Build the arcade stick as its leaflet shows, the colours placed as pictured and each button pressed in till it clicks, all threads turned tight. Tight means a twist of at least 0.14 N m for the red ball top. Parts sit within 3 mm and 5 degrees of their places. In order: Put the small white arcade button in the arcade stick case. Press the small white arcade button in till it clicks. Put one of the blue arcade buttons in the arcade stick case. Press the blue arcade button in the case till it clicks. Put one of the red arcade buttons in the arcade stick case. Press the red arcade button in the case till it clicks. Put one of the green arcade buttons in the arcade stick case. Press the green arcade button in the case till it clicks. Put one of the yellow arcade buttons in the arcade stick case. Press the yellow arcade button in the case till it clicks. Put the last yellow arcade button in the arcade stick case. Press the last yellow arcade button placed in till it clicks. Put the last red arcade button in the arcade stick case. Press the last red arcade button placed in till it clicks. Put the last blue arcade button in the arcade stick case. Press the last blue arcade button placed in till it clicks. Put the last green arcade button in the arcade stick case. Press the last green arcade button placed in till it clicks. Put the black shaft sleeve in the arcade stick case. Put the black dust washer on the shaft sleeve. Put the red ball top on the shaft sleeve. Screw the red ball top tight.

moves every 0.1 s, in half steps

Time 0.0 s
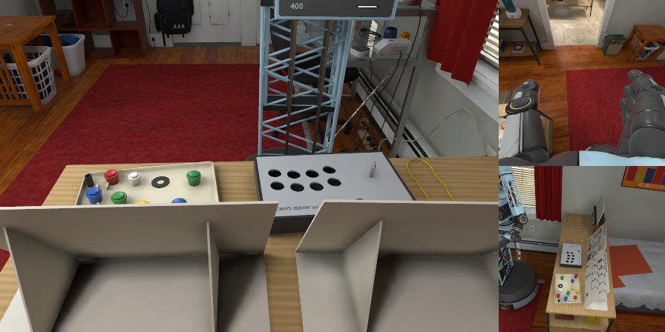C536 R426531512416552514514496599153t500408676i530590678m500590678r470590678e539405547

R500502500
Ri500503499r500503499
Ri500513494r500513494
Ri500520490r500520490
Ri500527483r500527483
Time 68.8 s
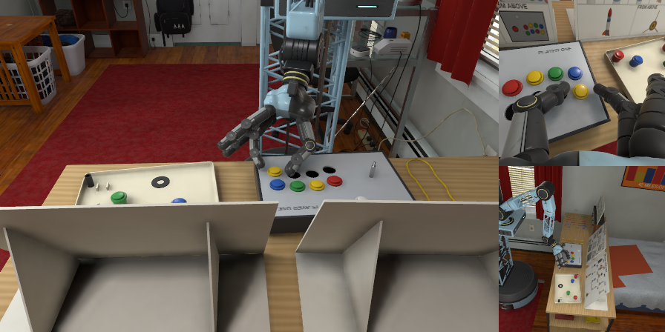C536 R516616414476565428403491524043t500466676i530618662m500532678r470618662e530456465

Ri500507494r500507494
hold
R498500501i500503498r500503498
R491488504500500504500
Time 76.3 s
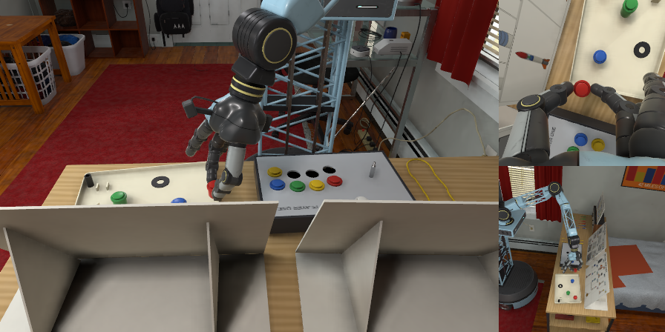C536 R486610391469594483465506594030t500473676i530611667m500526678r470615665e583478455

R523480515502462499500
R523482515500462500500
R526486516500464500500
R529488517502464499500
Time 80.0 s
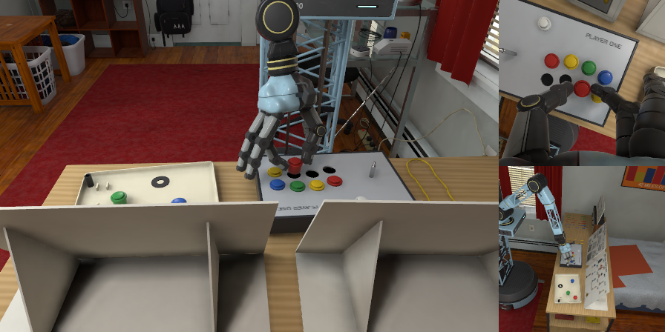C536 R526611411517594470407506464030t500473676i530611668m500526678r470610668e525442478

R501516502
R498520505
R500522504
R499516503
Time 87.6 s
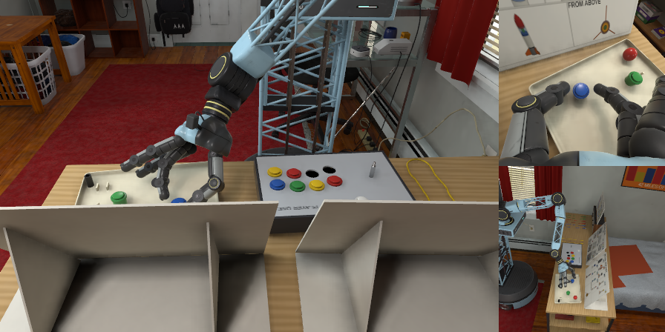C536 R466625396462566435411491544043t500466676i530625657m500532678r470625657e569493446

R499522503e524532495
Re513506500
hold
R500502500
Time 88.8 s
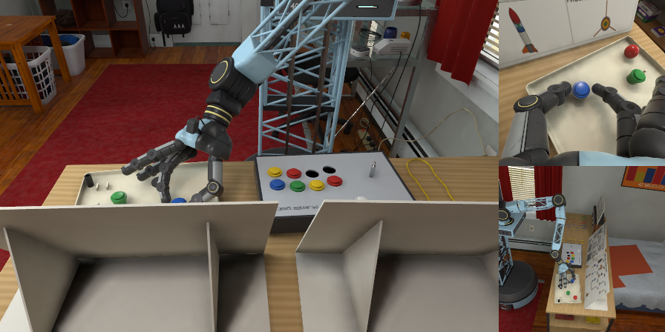C536 R465626395461565435411491545034t500470676i530625657m500527678r470625657e572498445

R501502502500502500500t500511500m500489500
Rt500501500i500499501m500497499r500499501
R500498500t500500499i500494505m500495498r500495505
R497482499i500493506m500495497r500493506
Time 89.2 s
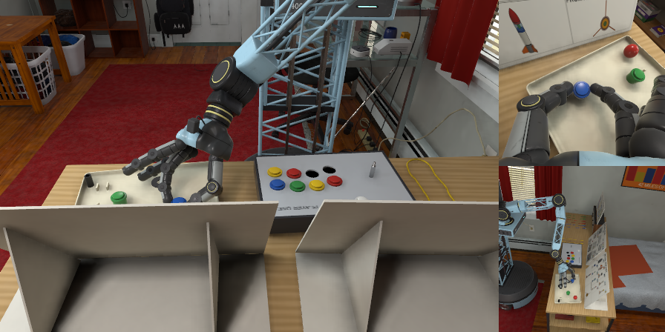C536 R466626395460566436411491546030t500472676i530621660m500525678r470623659e574500445

R500462500t500505499i500492506m500493498r500493506
R511450504500498500500t500506499i500492506r500495504
R525446510500492500500i500493505r500495504
R550444515500482500500
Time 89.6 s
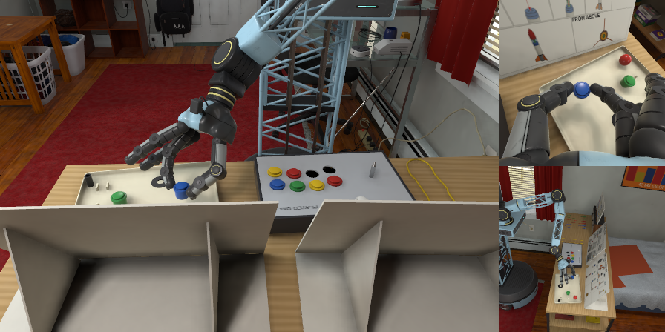C536 R469615397463565434410491542029t500473676i530613666m500525678r470615665e576490448

R571444520500474500500
R586452524500470500500
R596462526500468500500
R598476527499468498500
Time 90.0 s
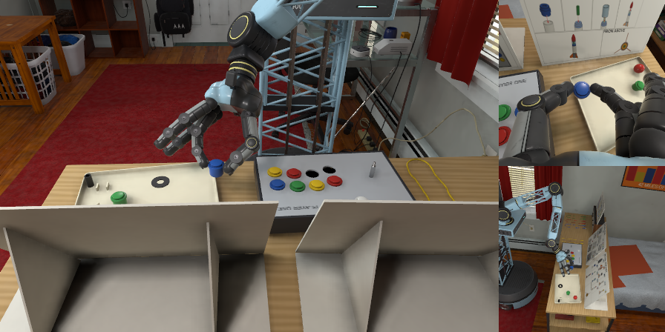C536 R488605402477565428403490522029t500473676i530611667m500525678r470614666e583479455

R600486526499470498500
R603498527499470498500
R605504526500470500500
R603514527502470499500e544496520
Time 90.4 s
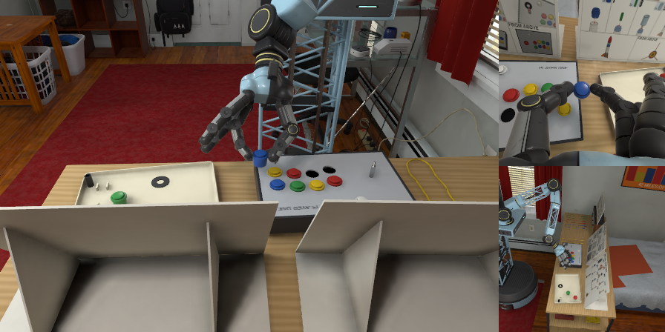C536 R510604407493565424400490501029t500473676i530611667m500525678r470614666e592475460

R601520528501470497500
R600528526499470498500
R595534524499470498500
R578534521500474500500
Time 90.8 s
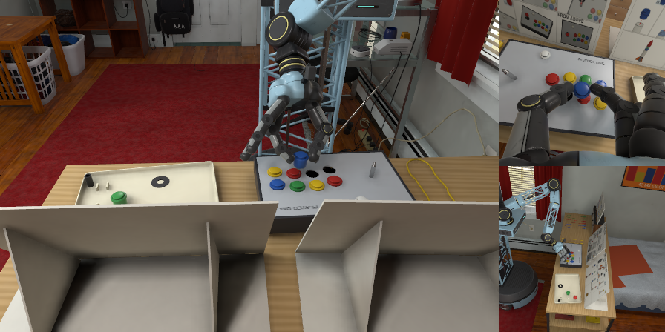C536 R531609413509565425402491481029t500473676i530611667m500525678r470614666e601478462

R555526515500480500500
R529516508
R510508502501496497500
hold
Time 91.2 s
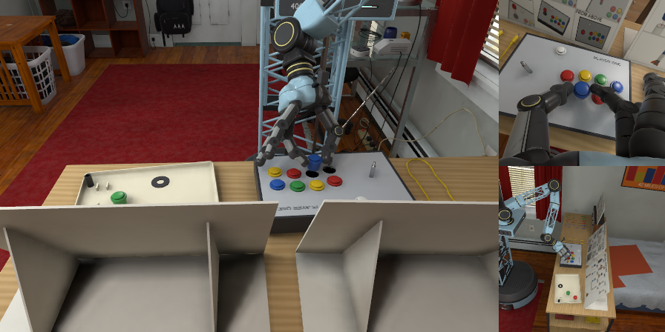C536 R536611414513565425404491475029t500473676i530611667m500525678r470614666e604481462

hold
hold
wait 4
R498504501
R498508501
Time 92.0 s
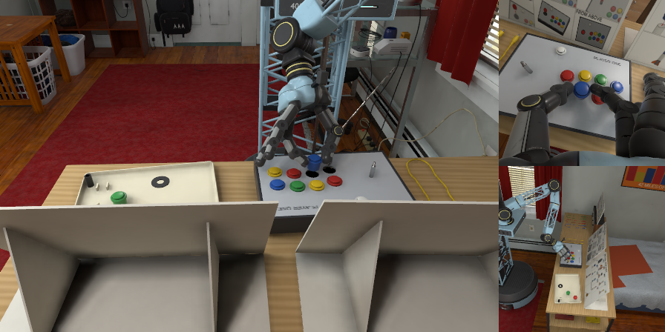C536 R536611414514565426404491474029t500473676i530611667m500525678r470614666e603481462

R497512499
R498516496
R500518496
R501520497
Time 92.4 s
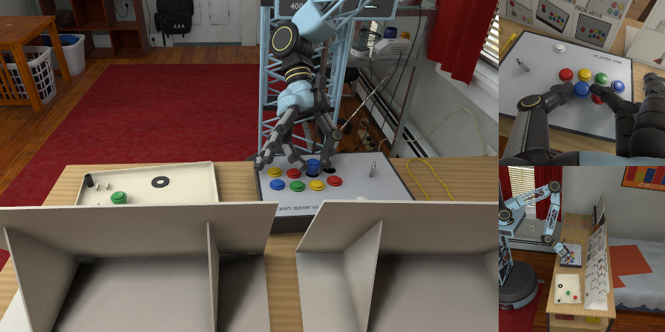C536 R536614414514565426404492474029t500473676i530611667m500525678r470614666e603484460

R500514500
hold
R500502500
hold
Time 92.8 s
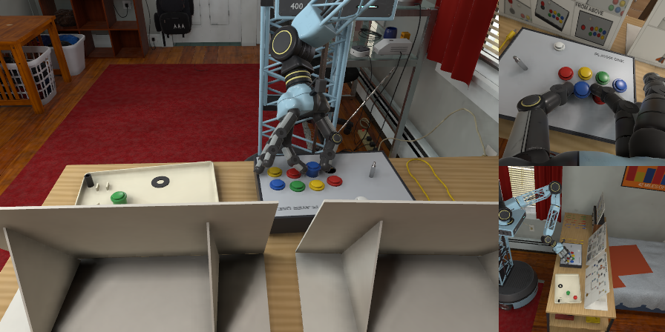C536 R536616414514565426404492474029t500473676i530611667m500525678r470614666e603485460

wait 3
Rt500502499m500497499
Rt500501500m500499500
R500502500500502500500t500499500m500501500
Rt500499500
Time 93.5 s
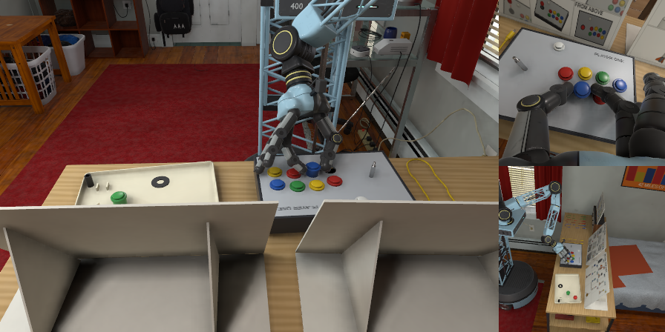C536 R536616414513565425403492475031t500472676i530611667m500527679r470614666e603485460

R500502500500502500500t500499500m500501500
R500502500500502500500t500498500m500501500
Rt500495500i500501499m500505500r500501499
R500502500500502500500t500494500i500507495m500506500r500506496
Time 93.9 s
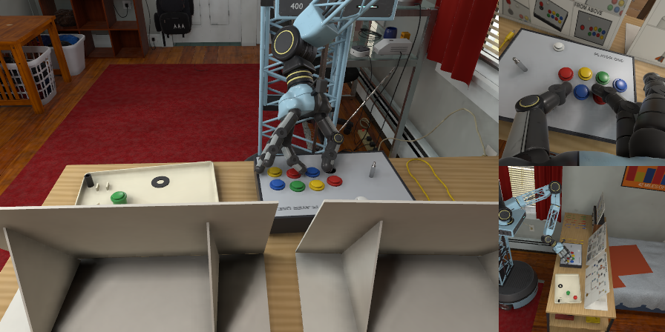C536 R536616414513565425403492476037t500469677i530612667m500529679r470614666e603485460

R498502501i500510493m500504499r500508493
Ri500510493r500508493
Rt500499499i500506495r500506495
Ri500503497
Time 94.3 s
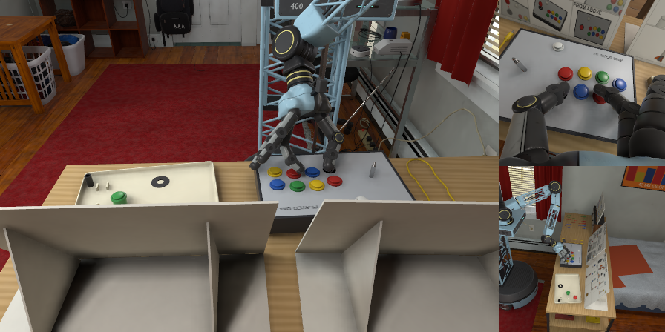C536 R536616414512565425403492477043t500466676i530622660m500532678r470623658e604485460

R497500499i500503497
R488488499499500503500i500504496e506488508
R477478498498500505500e504484509
R463484498497500508500r500501499e491488500
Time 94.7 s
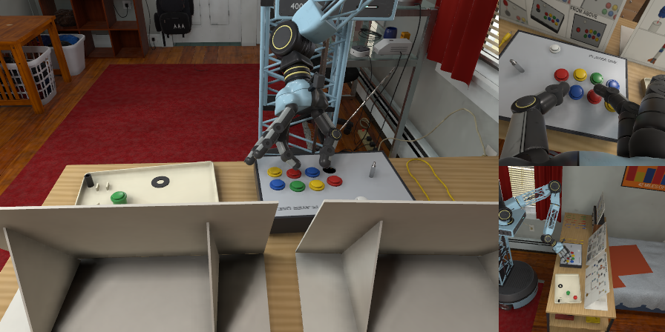C536 R533612413511565425403489477043t500466676i530621660m500532678r470624657e604484461

R452494497497500508500i500505496e479500490
R462508496
R483514497499500503500i500503497
R496518500
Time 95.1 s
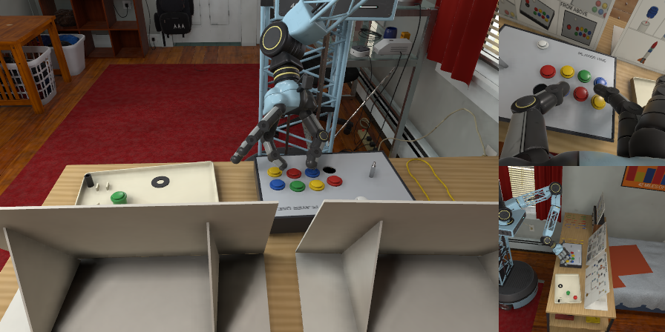C536 R526613413509564424404485477043t500466675i530625656m500532678r470625657e601487458

R498520501
R498520501
Rt500500501i500499501
hold
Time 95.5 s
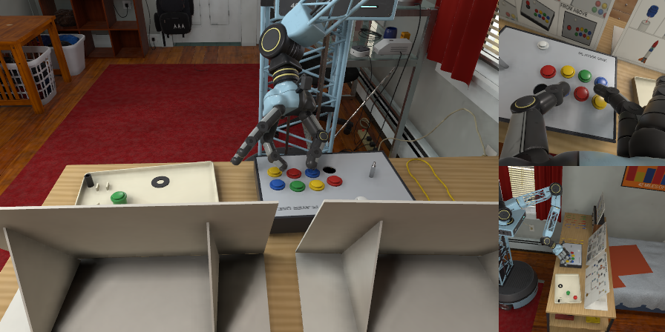C536 R527614413510564423404487477043t500466675i530625657m500532678r470625657e599488457

hold
R496496500
R488476499503500505500
R463462494502502504500
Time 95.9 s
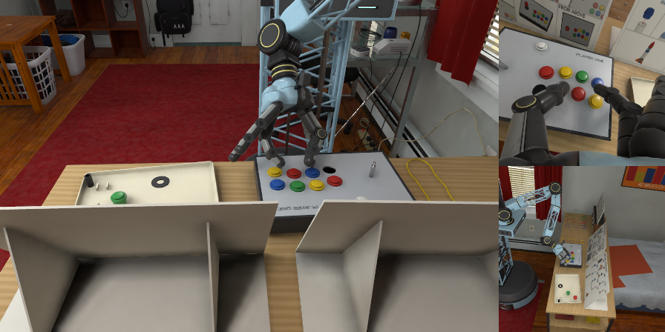C536 R525610413509565424404486477043t500466676i530624657m500532678r470625657e599485458

R433460491
R405468489500504500500e438478484
R393472487499506498500e427486479
R389478489501506497500e419492478
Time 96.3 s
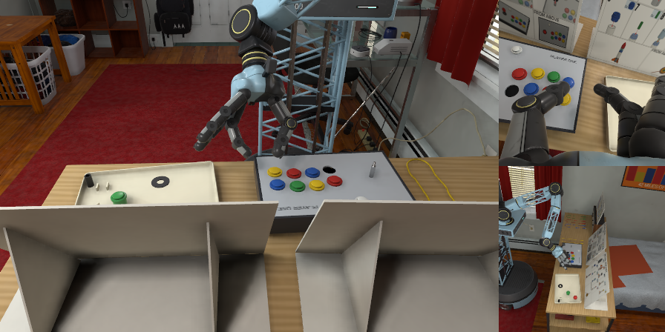C536 R505603410507565424403487481043t500466676i530624657m500532678r470625656e587481455

R387484485e417496477
R385490486500504500500e415504478
R386496488499506498500e414508480
R386502488499506498500e415516482
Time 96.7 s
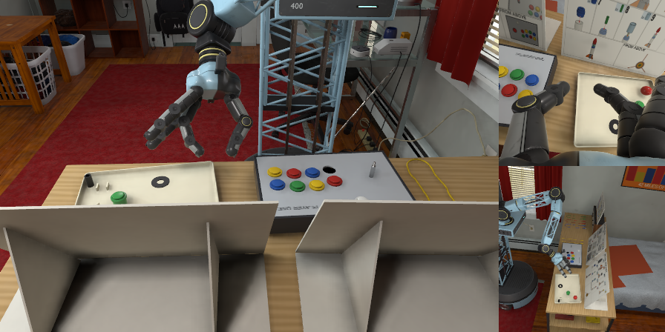C536 R481601407505565424402489484043t500466676i530624657m500532678r470625656e568483450

R385506486500506500500e416520484
R385514486500506500500e414524485
R389524489501506497500e415532487
R391534488501506497500e414540489
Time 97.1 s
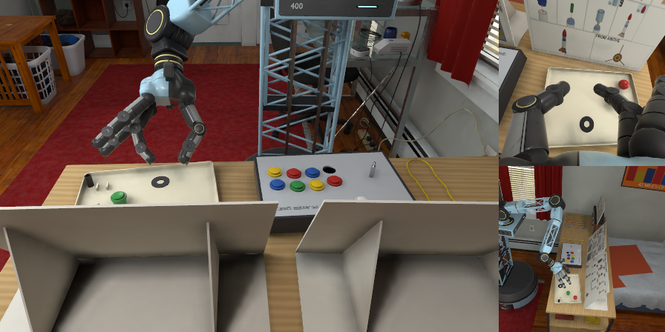C536 R457605404504565424401490487043t500466676i530624657m500532678r470625656e549490446

R395542488500506500500e418546492
R400550488500506500500e417550495
R407558489500506500500e420554497
R424552491500506500500e439546499
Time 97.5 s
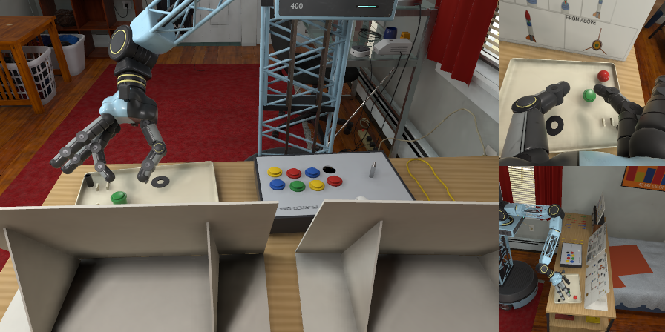C536 R436615402502566425401492490043t500466676i530624657m500532678r470625656e531502444

R445540494498506501500e458534501
R473522496498504501500e480518501
R493510499
hold
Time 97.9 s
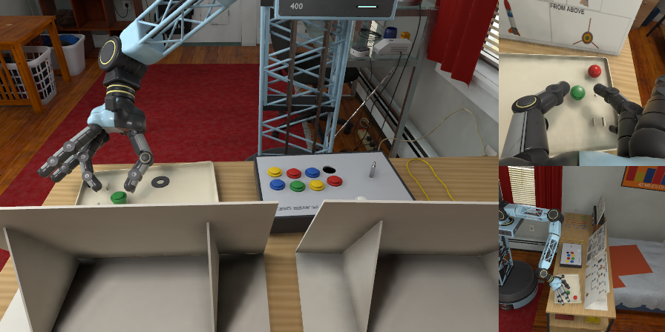C536 R431619401501565424401492492043t500466676i530624657m500532678r470625656e524508445

hold
R500502500
hold
hold
R504518500
